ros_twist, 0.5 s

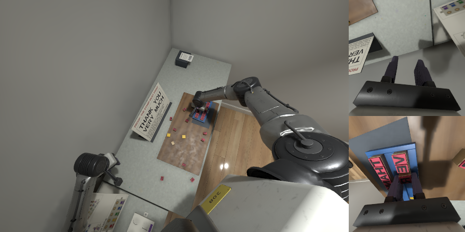R 395 -440 49, -14 -9 -99, 89 42 -16, 23. L 400 190 298, 0 0 -100, 0 100 0, 40. Base. Head -40 69. Camera 203 -36 966, 28 -23 -93, -64 -77 0

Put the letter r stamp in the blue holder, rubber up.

right_twist: {linear: {x: -0.008, y: 0.003, z: -0.018}, angular: {x: 0.13, y: -0.27, z: 0.01}}
right_gripper: {position: 0.000}
left_twist: {linear: {x: 0.000, y: 0.000, z: 0.000}, angular: {x: 0.00, y: 0.00, z: 0.00}}
left_gripper: {position: 0.040}
cmd_vel: {linear: {x: 0.000, y: 0.000}, angular: {z: 0.000}}
head: {pan: 0.00, tilt: 0.00}
